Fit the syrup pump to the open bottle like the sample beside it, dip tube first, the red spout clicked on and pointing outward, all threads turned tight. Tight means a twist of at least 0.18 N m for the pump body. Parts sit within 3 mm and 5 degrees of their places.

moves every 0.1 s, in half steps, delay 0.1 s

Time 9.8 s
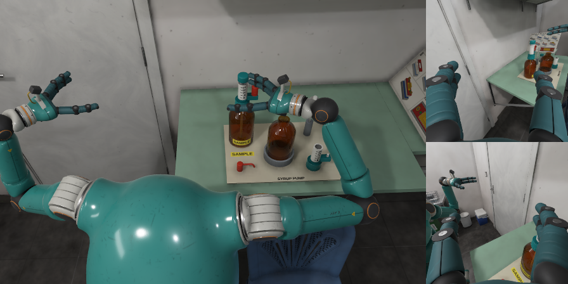C547 R518663449411507545545502589126t500425646i512574647m488574647e599715384 L396661455571506570568520429126t500575645i512426647m488426647e344732410

B502495508
B502495508
B502496507
B502496507
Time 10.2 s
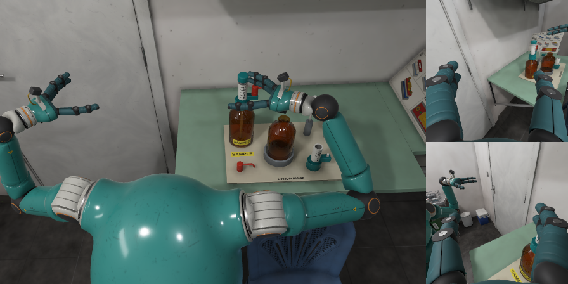C547 R518663451410507543543502590126t500425646i512574647m488574647e601715388 L396661454570506572569520431126t500575645i512426647m488426647e345732408

B501496507
B501496506
B501497505
B500501498
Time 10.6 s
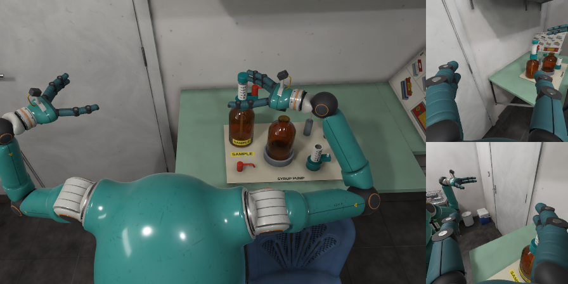C547 R518663453409507541541502591126t500425646i512574647m488574647e602715391 L396661453568506573571520432126t500575645i512426647m488426647e346732405

hold
hold
hold
hold
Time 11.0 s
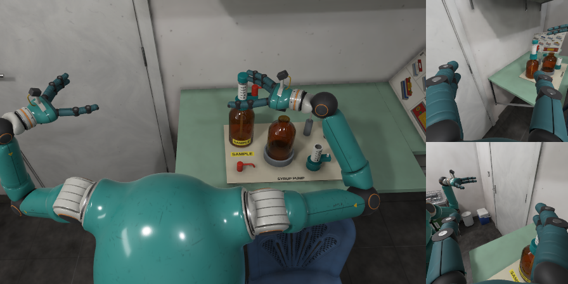C547 R517663453409507541541502591126t500425646i512574647m488574647e602715390 L395661453568506573571519432126t500575645i512426647m488426647e346732406

hold
hold
hold
hold
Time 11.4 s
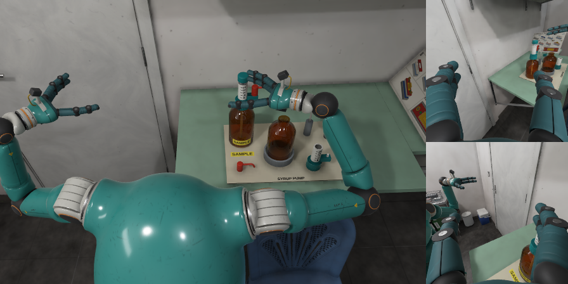C547 R518663453409507541541502591126t500425646i512574647m488574647e602715390 L396661453568506573571519432126t500575645i512426647m488426647e346732406

hold
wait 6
B499502497
B498504493
B498505491
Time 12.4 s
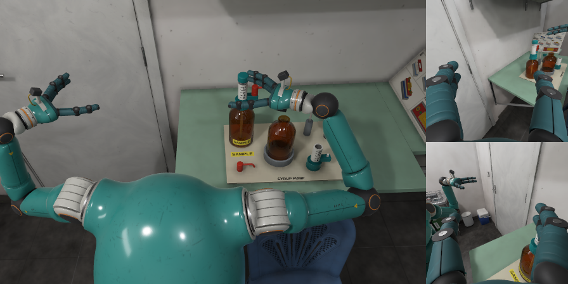C547 R518663452409507542542502591126t500425646i512574647m488574647e601715390 L396661454569506572570520432126t500575645i512426647m488426647e345732406

B499504494
R506502503498500498500t500506500i500494500m500494500 L508504503498502500500t500495500i500505500m500505500 B501498503
R517506510497500494500t500512500i500488500m500488500 L527514512494506499500
R532510519493502489500t500511500i500489500m500489500 L552522521488510500500t500495500i500505500m500505500
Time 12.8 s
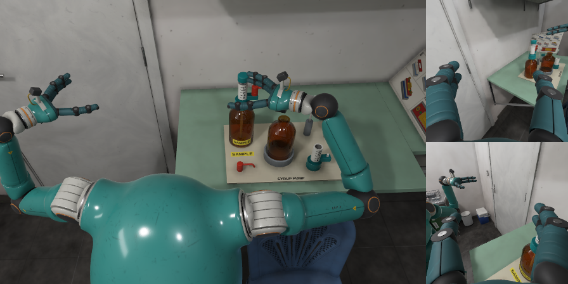C547 R518663452410509542542502591124t500429646i512570647m488570647e601715388 L397662454570507571569518430126t500572646i512429647m488429647e345732408

R539514526490502482500t500509499i500490499m500490499 L567532526484514500500t500496500i500504500m500504500
R542514530489502478500t500507500i500489500m500489500 L575540527480518499500t500496500i500504500m500504500
R552518536487504476500t500506500i500489500m500489500 L587540524480520499500t500495502i500504501m500504501
R559520537487504474500t500506500i500488500m500488500 L594538519482520501500t500501500i500501500m500501500
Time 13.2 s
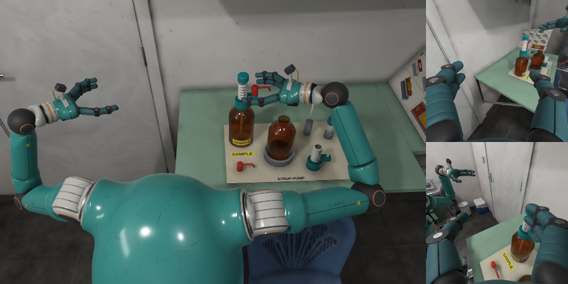C547 R527667458413524542544502590097t500441646i512555647m488555647e603708389 L413670460578516561560508421115t500567646i512435647m488435647e347732410

R561518537487504474500t500507500i500489500m500489500 L597536514481518503500t500494501i500505501m500505501
R558516536486504474500t500507500i500489500m500489500 L596534509481518503500t500501498i500499499m500499499
R558516536486504474500t500508500i500488500m500488500 L594534503481518503500t500494501i500505501m500505501
R559518537487502474500t500509500i500495500m500495500 L597534499483516504500t500503499i500498499m500498499e529484553
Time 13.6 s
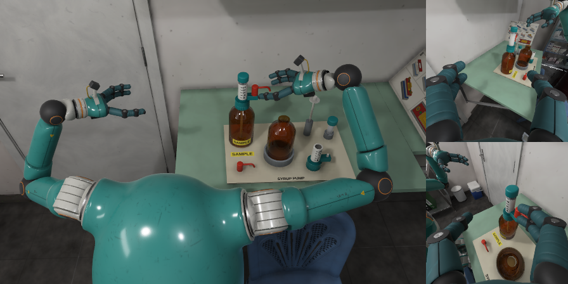C547 R541672467421545541547503588076t500449646i512542647m488542647e605697390 L434678463585525546548498412110t500564646i512437647m488437647e349729418

R559518537487502474500t500509500i500495500m500495500 L600532494485516504500e536484558
R558518534486504474500t500509500 L598530490485514506500i500497499m500497499e542482560
R556518534486504474500t500504500 L597528485487514508500
R556516534487504474500t500505499i500493499m500493499 L595530483487512508500
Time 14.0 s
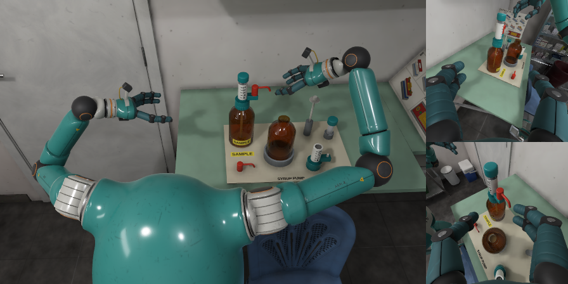C547 R554676474432564536549503587059t500460646i512536647m488536647e603687396 L456685461588534533538489408113t500566646i512436647m488436647e357725431

R556518534487502474500t500502500i500499500m500499500 L598532481489510509500
R554518532485502476500t500507499i500495499m500495499 L596532479489510509500
R550520529485502476500t500502500i500502500m500502500e479470535 L594532477491508509500
R548520529487502474500t500501500e480462529 L594534475493506509500
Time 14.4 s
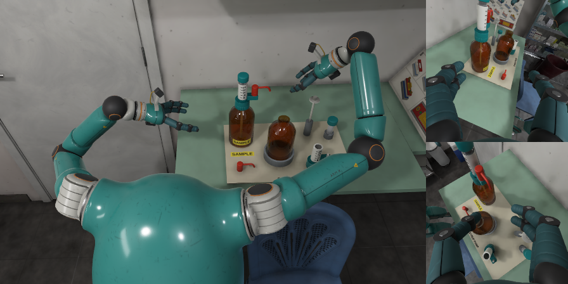C547 R567680482446579529550503586050t500465645i512532646m488532646e599681405 L477693457588542522532483407113t500566646i512436647m488436647e370721443

R546518529487502474500e478458525 L594536475495502509500
R545520526486504474500e478456525 L592540475494500511500
R541522526486504474500e476464529 L590544478497498510500
R539520524487502474500e473468531 L591544483501496508500
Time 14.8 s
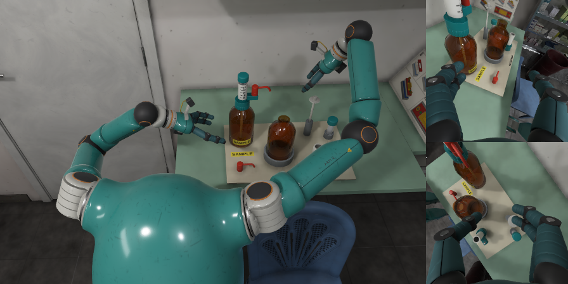C547 R578685487464591520552502585052t500465645i512534646m488534646e594672411 L498702452585550519532481407114t500566646i512436647m488436647e390721452

R533518521487500474500e470472530 L591544484505494509500
R530522516486500474500 L588548490507492507500
R524528514484502473500 L587554498510488503500
R518528513485502476500e476490525 L586556506512486502500
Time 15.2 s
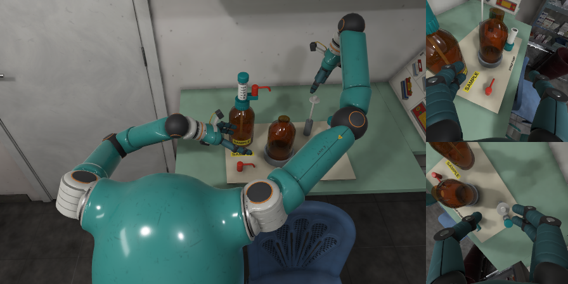C547 R586690491482598510552501585053t500464645i512534646m488534646e587666418 L518712450580554525538486409114t500566646i512436647m488436647e409721453

R513520508489500478500e484486516 L583548514518486499500
R508516503490500482500 L570540518519486497500
R504510503492500487500 L550526517517490496500
R500510502495500491500 L530518514510494497500
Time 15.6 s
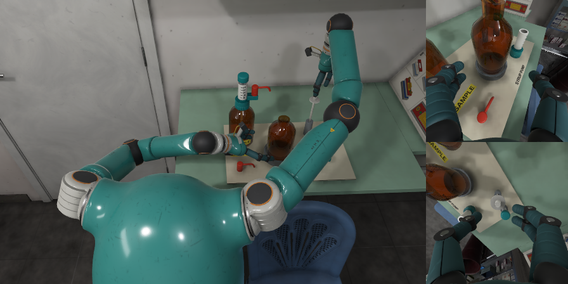C547 R589694493497600501553500585053t500464645i512534646m488534646e583664423 L535722453578549540547497412114t500566646i512436647m488436647e425726450

L513508508504496499500
hold
hold
hold
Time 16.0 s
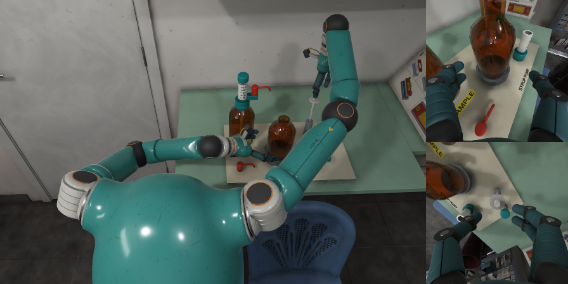C547 R589695493500600500553500585053t500464645i512534646m488534646e582664423 L538723455577547543550499413114t500566646i512436647m488436647e428727449

hold
R495516503
R493532505500500498500
R493542505
R493544505500500498500
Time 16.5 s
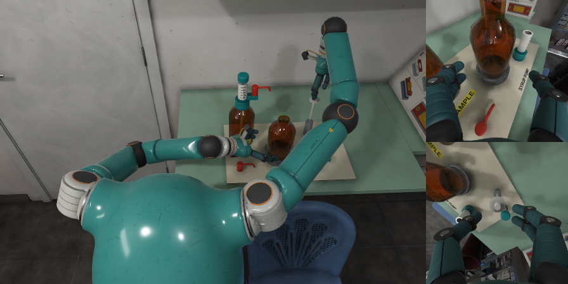C547 R588698493501600500553500585053t500464645i512534646m488534646e583666423 L538723455577547543550499413114t500566646i512436647m488436647e428727449

R497538504
R500528500
R500516500
hold
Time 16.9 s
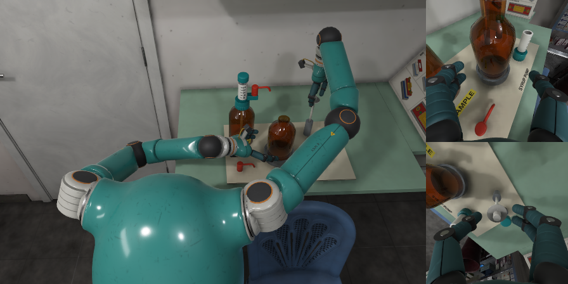C547 R587707494502600500553499585053t500464645i512534646m488534646e585671422 L538723455577547543550499413114t500566646i512436647m488436647e428727449

hold
hold
Rt500505500i500495500m500495500
hold
Rt500505500
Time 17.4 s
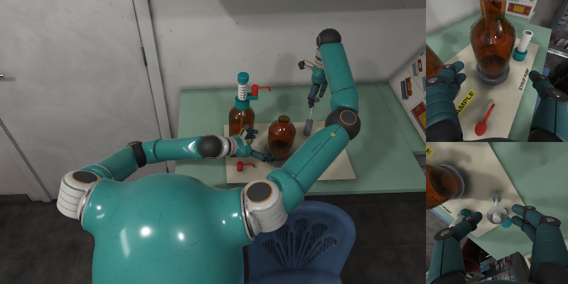C547 R587707494502600500553499585048t500467645i512532646m488532646e585671422 L538723455577547543550499413114t500566646i512436647m488436647e428727449

Rt500505500i500495500m500495500
Rt500505500i500495500m500495500
Rt500505500i500495500m500495500
Rt500505500i500495500m500495500
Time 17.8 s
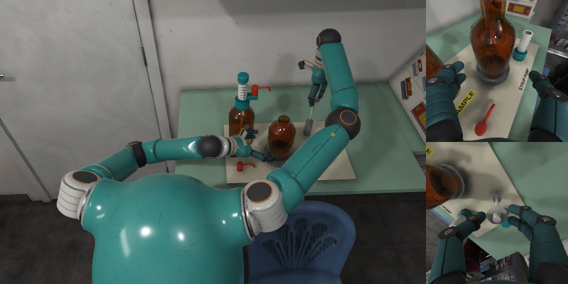C547 R587707494502600500553499585037t500473645i512526646m488526646e585671422 L538723455577547543550499413114t500566646i512436647m488436647e428727449

Rt500505500i500495500m500495500
Rt500501500i500495500m500495500
Rt500503499i500499499m500499499
Rt500506498i500497499m500497499
Rt500510496i500495498m500495498
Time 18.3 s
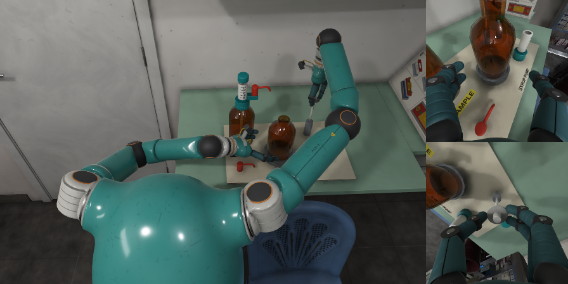C547 R587707494502600500553499585031t500475646i512523646m488523646e585671422 L538723455577547543550499413114t500566646i512436647m488436647e428727449

R500488500t500509497
R500466500i500493499m500494499
R500444500i500493498
R500432500
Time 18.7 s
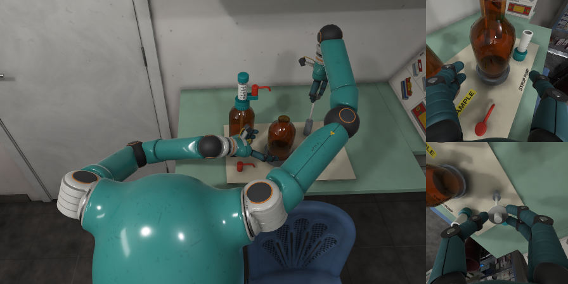C547 R587702494502600500553499585029t500477645i512523646m488523646e584669423 L538723455577547543550499413114t500566646i512436647m488436647e428727449

R500428500m500494498
R500428500e463450519
R496428497e460440515
R493424493e457432504 Le500502500
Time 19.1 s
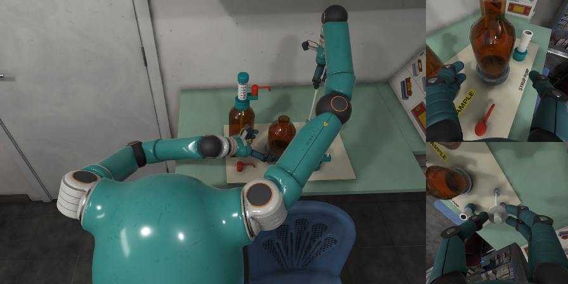C547 R587686494502600500553499585029t500477645i512523646m488523646e578661426 L538723455577547543550499413114t500566646i512436647m488436647e428727449

R483424475e483434479
R471436449e521448448 L500504500500500500500
R461432432e537442424
R458446423e533452426
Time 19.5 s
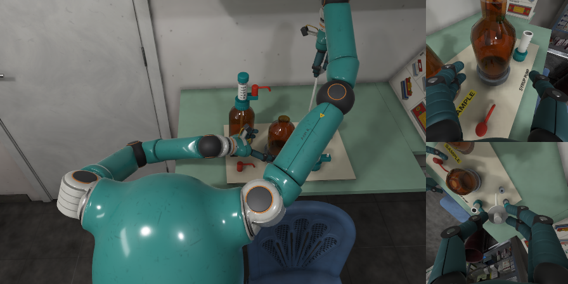C547 R582670486502600500553499585029t500477645i512523646m488523646e575646421 L538723455577547543549499413114t500566646i512436647m488436647e428727449

R450446424e524454431
R443450429e513458437
R434456440e501460452
R421474459e494474473
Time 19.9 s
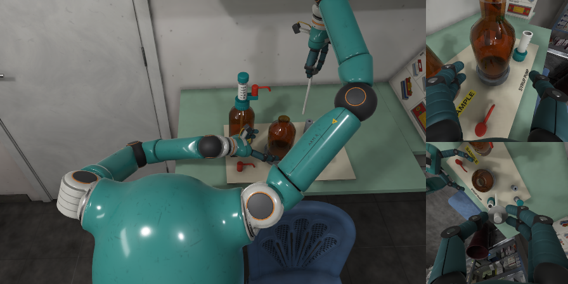C547 R571659470502600501553498585029t500477645i512523646m488523646e580636406 L538723455577547544549499413114t500566646i512436647m488436647e428727449

R422490477e491484493
R441498492e490490501
R464500499
R484502500
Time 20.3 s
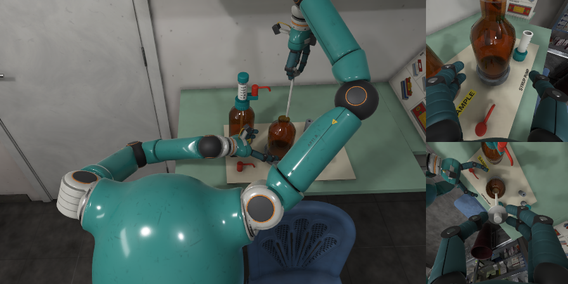C547 R556657466502600500553499585029t500477645i512523646m488523646e579632402 L538723455577547544550499413114t500566646i512436647m488436647e428727449

R496500499500500502500
R502500500
hold
R502510500
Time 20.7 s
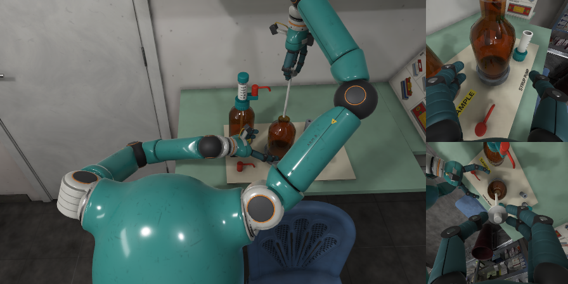C547 R555657466501600500553499585029t500477645i512523646m488523646e578632403 L538723455577547544549499413114t500566646i512436647m488436647e428727449

R500530500504500499500
R500552500
R502572500
R502584500502500500500
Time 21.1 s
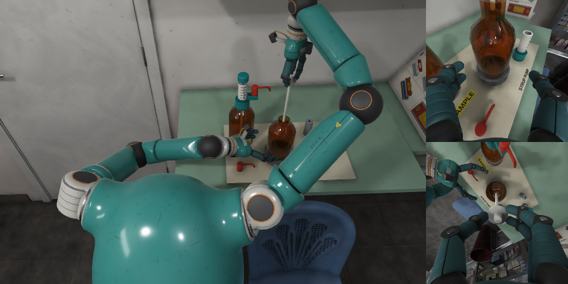C547 R555665466502600502553497585029t500477645i512523646m488523646e582634401 L538723455577547544549499413114t500566646i512436647m488436647e428727449

R500590500e526524486
R500590500
R500586500
R500578500
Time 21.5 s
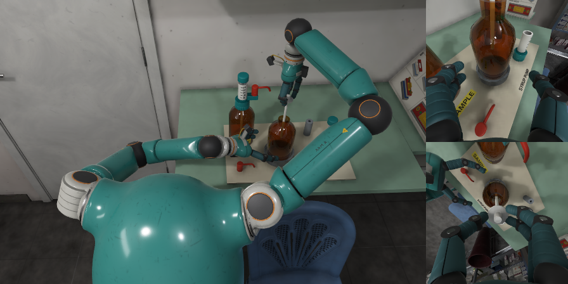C547 R555685465502600503553497585029t500477645i512523646m488523646e588640398 L538723455577547544549499413114t500566646i512436647m488436647e428727449

R500562500
R500546500
R500534500
R500528500
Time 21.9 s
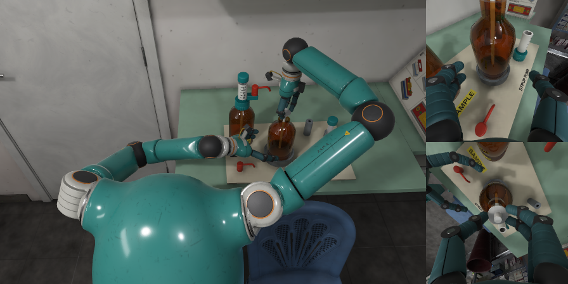C547 R555698465502600503553497585029t500477645i512523646m488523646e591645398 L538723455577547544550499413114t500566646i512436647m488436647e428727449

R500526500
R500520500
R500510500
hold
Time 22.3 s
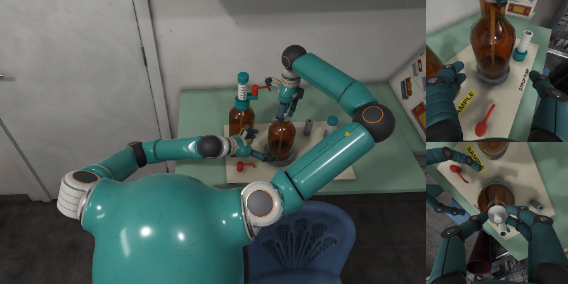C547 R555703465502600503553497585029t500477645i512523646m488523646e592647398 L538723455577547544550499413114t500566646i512436647m488436647e428727449

hold
Rt500504499i500496499m500497499
Rt500501500i500499500m500499500
Rt500499500i500501500m500501500
Rt500498500i500503500m500503500
Rt500496500i500504500m500504500
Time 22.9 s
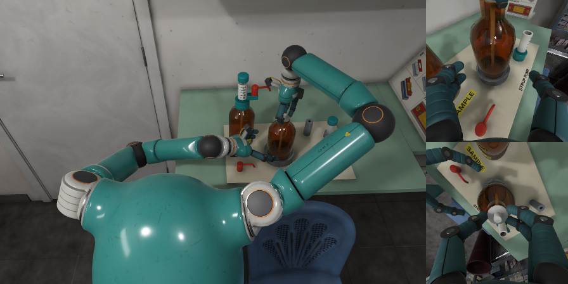C547 R555703465501600503553497585032t500475645i512524646m488524646e592647398 L538723455577547544549499413114t500566646i512436647m488436647e428727449

Rt500493500i500508500m500507500
Rt500492500m500507500
Ri500505500
Rm500503500
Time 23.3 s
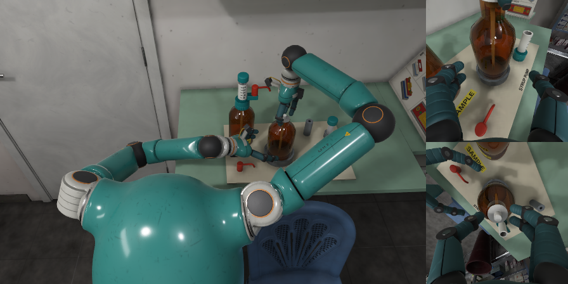C547 R555703465502600503553497585046t500468645i512531647m488531646e592647398 L538723455577547544550499413114t500566646i512436647m488436647e428727449

hold
R500490500i500501500 L505504505
R500472500 L516512514
R508456497498498500500e495484493 L527518520
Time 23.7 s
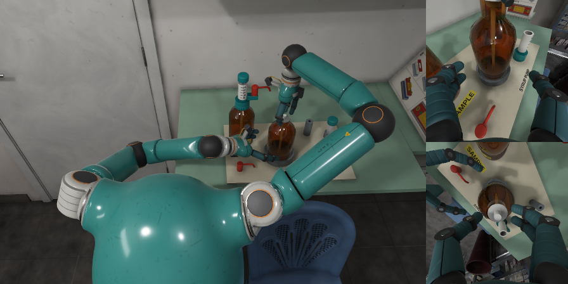C547 R555701465501600503553497585049t500466645i512533647m488532646e591646398 L539724456577547544550499413114t500566646i512436647m488436647e428727449

R530452488498494500500 L531522523
R552460477498488500500 L533522525
R573484468498484500500 L533522525
R584502463500482500500 L533520523498498498500
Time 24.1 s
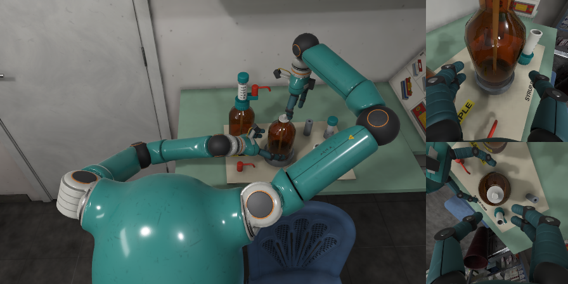C547 R563692462501600502547498588050t500466645i512533647m488533646e592645395 L546729461577547543549499413114t500566646i512436647m488436647e431727448

R586518462500480500500 L533522525
R575534466498480500500 L531520523
R562556474498482500500 L526518520
R543572482498482498500 L518514515
